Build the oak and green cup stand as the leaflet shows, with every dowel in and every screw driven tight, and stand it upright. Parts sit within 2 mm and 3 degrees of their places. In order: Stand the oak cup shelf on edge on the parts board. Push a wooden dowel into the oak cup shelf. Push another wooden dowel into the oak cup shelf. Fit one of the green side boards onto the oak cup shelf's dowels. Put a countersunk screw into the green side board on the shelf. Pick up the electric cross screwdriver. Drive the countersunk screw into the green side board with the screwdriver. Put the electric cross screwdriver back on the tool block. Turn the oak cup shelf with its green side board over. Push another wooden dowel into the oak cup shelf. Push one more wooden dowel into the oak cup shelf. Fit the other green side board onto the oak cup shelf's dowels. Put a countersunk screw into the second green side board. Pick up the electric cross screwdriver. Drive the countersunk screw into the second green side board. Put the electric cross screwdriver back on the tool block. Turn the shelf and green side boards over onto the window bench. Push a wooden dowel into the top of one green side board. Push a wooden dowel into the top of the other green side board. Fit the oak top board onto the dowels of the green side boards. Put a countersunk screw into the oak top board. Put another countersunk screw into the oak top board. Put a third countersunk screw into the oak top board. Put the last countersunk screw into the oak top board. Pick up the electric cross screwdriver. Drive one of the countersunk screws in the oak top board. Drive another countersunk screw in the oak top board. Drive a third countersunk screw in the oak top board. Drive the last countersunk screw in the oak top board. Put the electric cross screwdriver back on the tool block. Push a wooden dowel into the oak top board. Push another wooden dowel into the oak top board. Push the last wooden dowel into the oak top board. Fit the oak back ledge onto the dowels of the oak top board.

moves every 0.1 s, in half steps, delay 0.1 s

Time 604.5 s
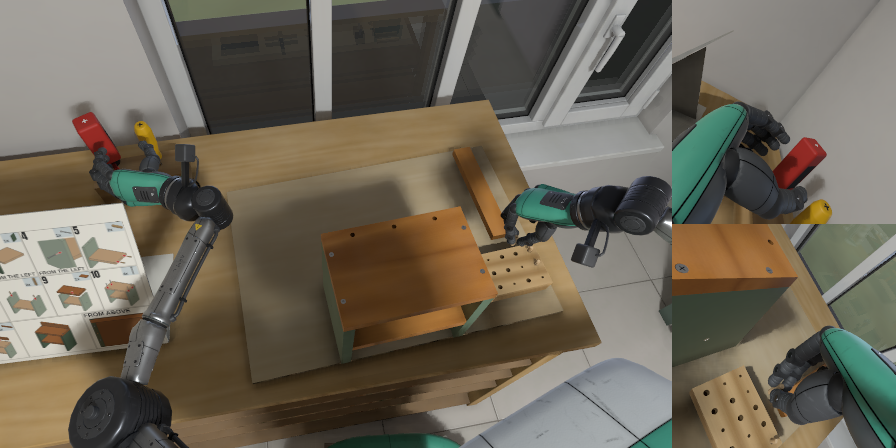C560 R579675348500600500425500566001t515538624i524552625m506555625r490541565l478539558e661647281 L408663383456521587590514542052t515487624i521420625m504419625r487419621l473418609e432662270

R426428535
R426430535
R426430535
R425434530
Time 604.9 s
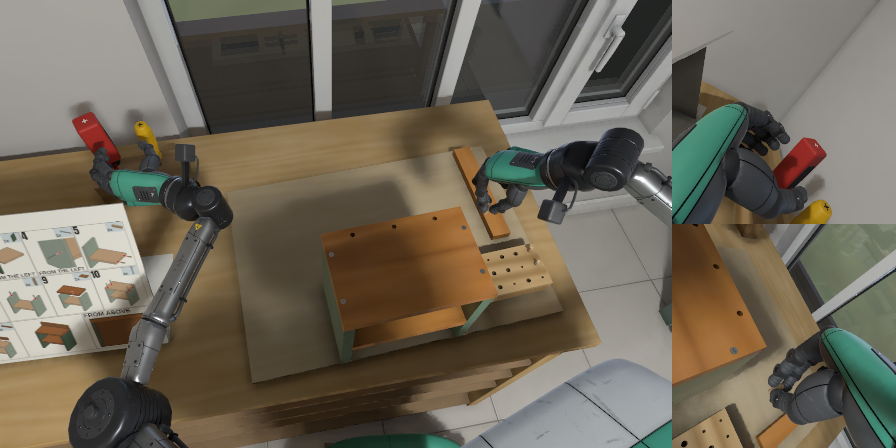C560 R563660356500600500425500566001t515538624i524552625m506555625r490541565l478539558e647645297 L408663383456521587590514542052t515487624i521420625m504419625r487419621l473418609e432662270

R424440522e432462546
R421452508
R418462494
R416476478
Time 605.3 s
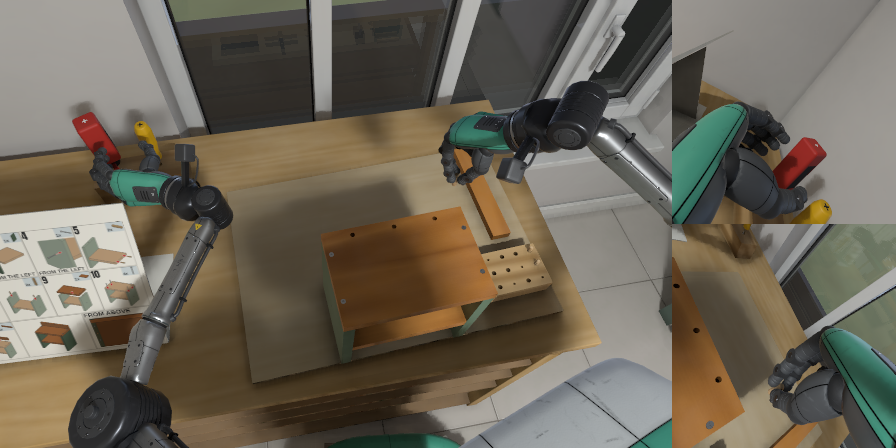C560 R547648360500600500425500566001t515538624i524552625m506555625r490541565l478539558e632637307 L408663383456521587590514542052t515487624i521420625m504419625r487419621l473418609e432662270

R415484466
R413492455
R409498445
R409502442e442484512
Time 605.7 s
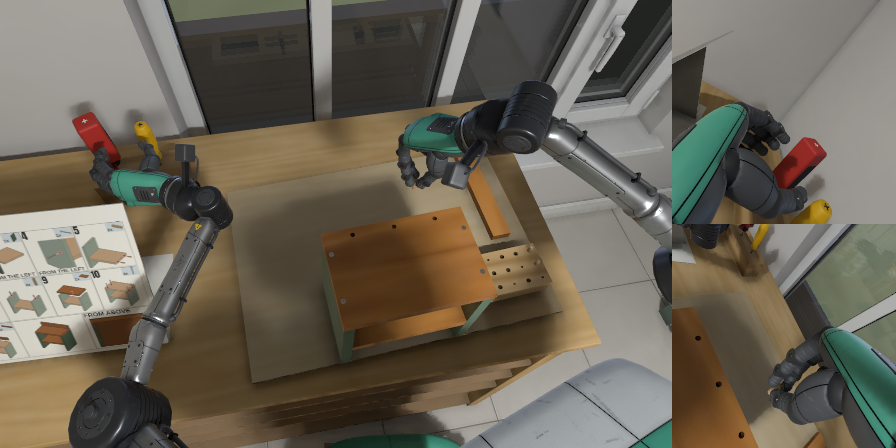C560 R529644354500600500425500566001t515538624i524552625m506555625r490541565l478539558e619634312 L408663383456521587590514542052t515487624i521420625m504419625r487419621l473418609e432662270

R412504445
R427512454
R445522467
R470534480
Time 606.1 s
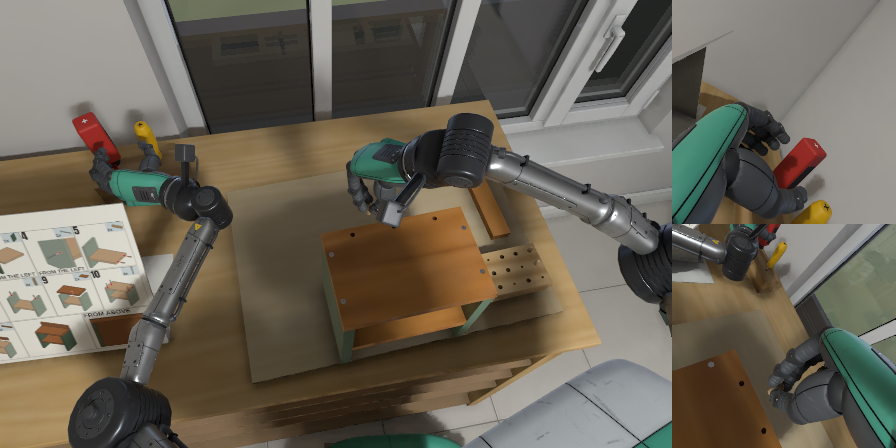C560 R512645342500600500425500566001t515538624i524552625m506555625r490541565l478539558e608631314 L407663383456521587590514542052t515487624i521420625m504419625r487419621l473418609e432662270

R488538492
R499528497
hold
hold
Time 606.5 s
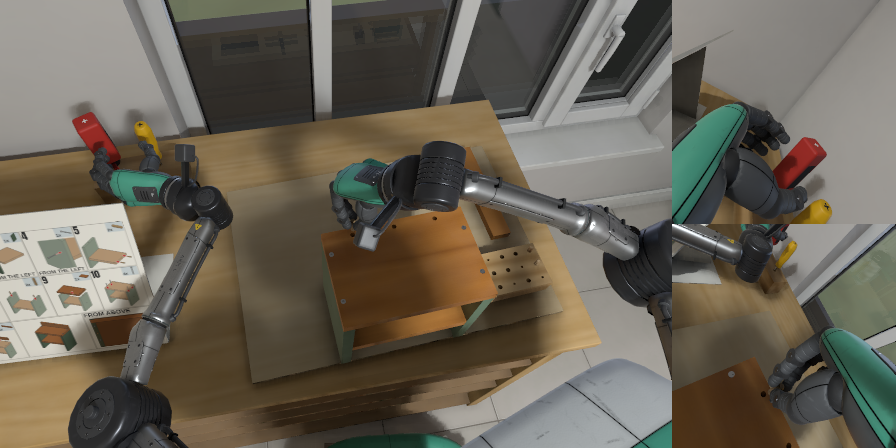C560 R507652340500600500425500566001t515538624i524552625m506555625r490541565l478539558e605635314 L408663383456521587590514542052t515487624i521420625m504419625r487419621l473418609e432662270

hold
R498502499
R499504497
R499506494
R501506496
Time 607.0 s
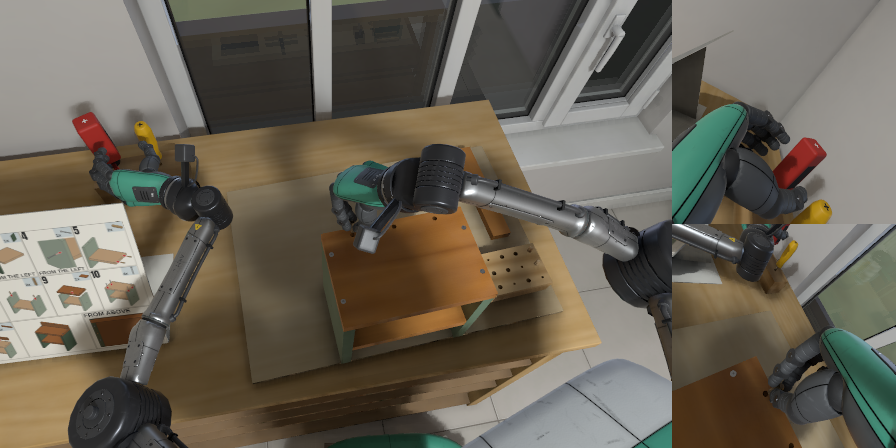C560 R507653339500600500425500566001t515538624i524552625m506555625r490541565l478539558e606635314 L408663383456521587590514542052t515487624i521420625m504419625r487419621l473418609e432662270

R499508497
R501510498
R500510500
R500510500
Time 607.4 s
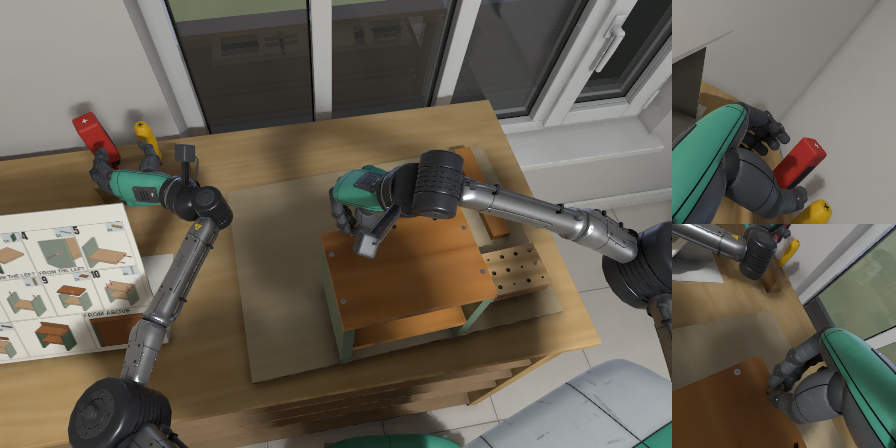C560 R507655339500600500425500566001t515538624i524552625m506555625r490541565l478539558e606636314 L408663383456521587590514542052t515487624i521420625m504419625r487419621l473418609e432662270

hold
hold
hold
hold
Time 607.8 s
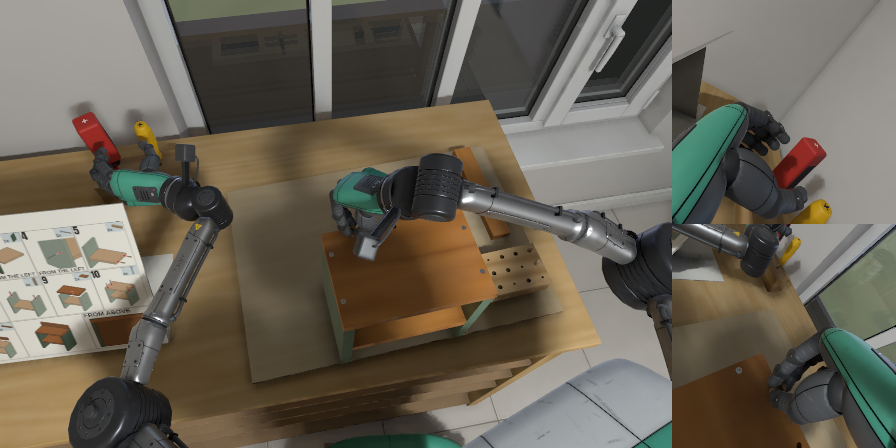C560 R507656339500600500425500566001t515538624i524551625m506555625r490541565l478539558e606637314 L408663383456521587590514542052t515487624i521420625m504419625r487419621l473418609e432662270

hold
R498502499
hold
hold
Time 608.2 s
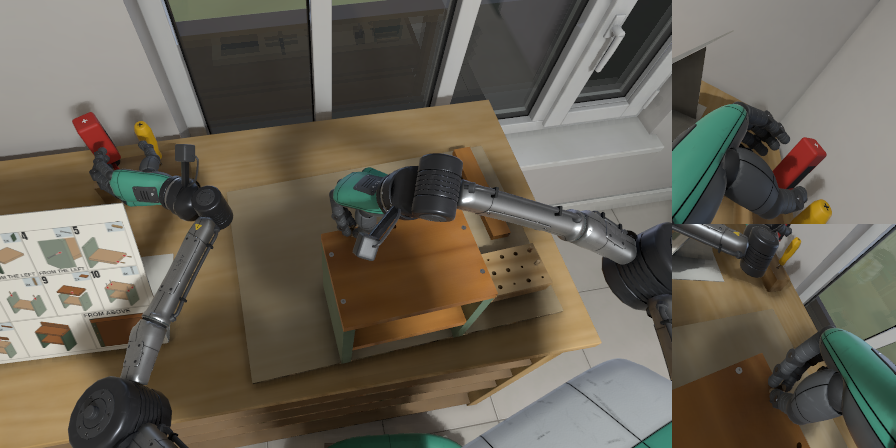C560 R507656339500600500425500566001t515538624i524551625m506555625r490541565l478539558e606637314 L408663383456521587590514542052t515487624i521420625m504419625r487419621l473418609e432662270

R501500498
hold
hold
Rt500501500
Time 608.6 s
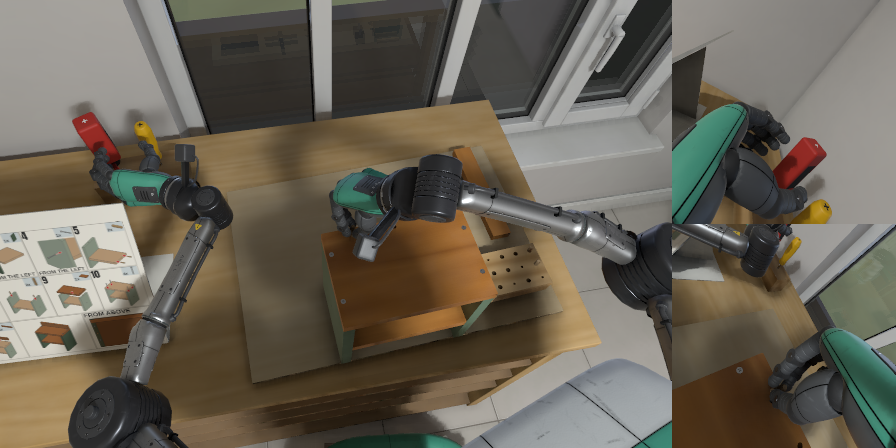C560 R507656339500600500425500566001t515538624i524551625m506555625r490541565l478539558e606637314 L408663383456521587590514542052t515487624i521420625m504419625r487419621l473418609e432662270

Rt500499500m500501500
Rt500498500i500502500
Rt500497500i500503500m500502500
Rt500497500i500504500m500503500
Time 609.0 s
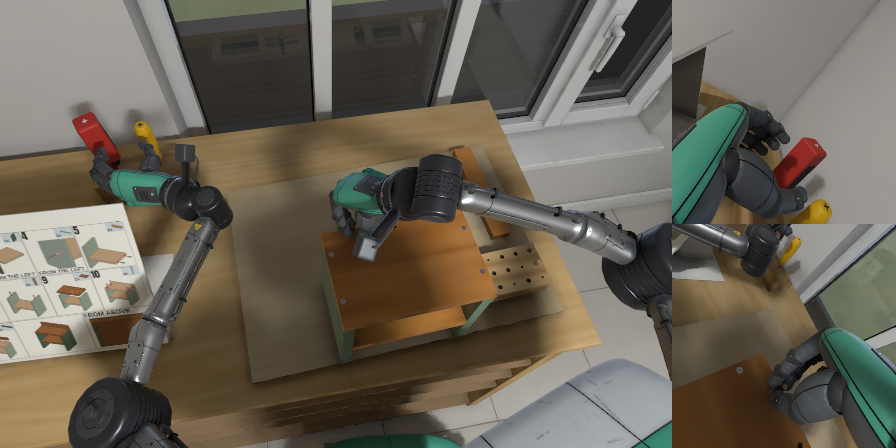C560 R507656339500600500425500566002t515537624i524552625m506556625r490541565l478539558e606637314 L408663383456521587590514542052t515487624i521420625m504419625r487419621l473418609e432662270

Rt500495500i500507500m500506500
Rt500497500i500508500r500500501l500500501
Rt500498500m500503500
hold
